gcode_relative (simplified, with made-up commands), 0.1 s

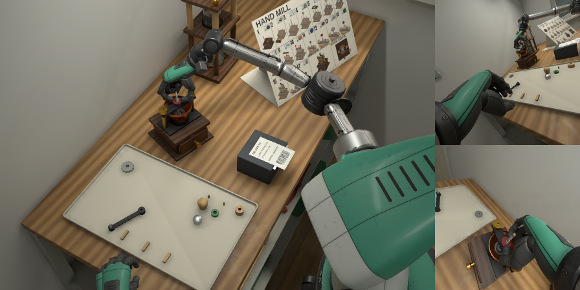R 622 -431 1006, -3 22 -97, 99 14 0, 11, tips 17 27 107, 18 63 108, 7 44 67, -10 41 60, -22 41 54. L 564 85 968, 1 -55 -83, -41 76 -51, 16, tips 15 -32 124, 21 -62 125, 4 -62 125, -13 -63 122, -28 -65 109. Base. Camera 256 473 2004, 16 -61 -78, -97 -25 -1

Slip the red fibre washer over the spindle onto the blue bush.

T1 G91 G1 X0.1 Y0.0 Z-1.0 A0.0 B0.0 C0.0 S8.9
T2 G91 G1 X0.0 Y0.0 Z0.0 A0.0 B0.0 C0.0 S15.7
